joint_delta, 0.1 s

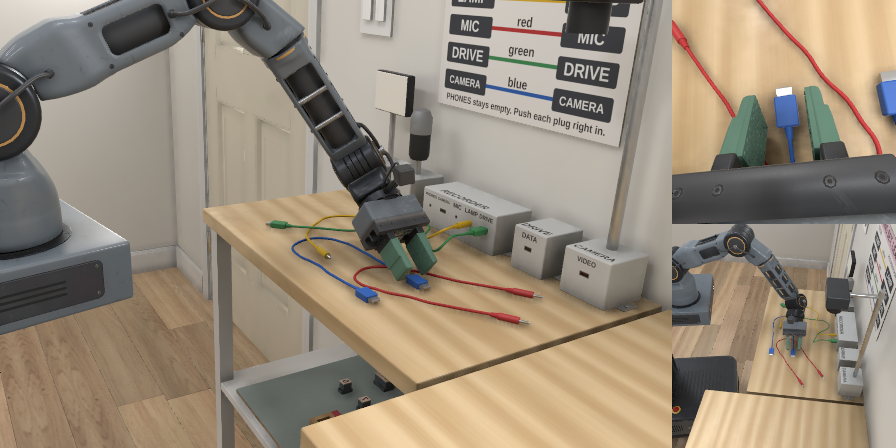R joints 15 57 87 -70 57 -44, 529 -280 829, -12 -78 -62, -99 16 0, 35. Torso joints 494. Base. Camera -178 -873 1207, 64 69 -33, 74 -67 3

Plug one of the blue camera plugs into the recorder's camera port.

R502505499495496505500 B500500500
